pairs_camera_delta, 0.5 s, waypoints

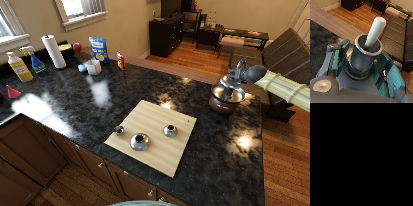R 492 -178 911, 10 -21 97, 99 8 -8, 56. Base. Head 18 42. Camera 740, 0 -74 -67

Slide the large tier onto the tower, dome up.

position x=-1 y=+10 z=+9 grip=-10
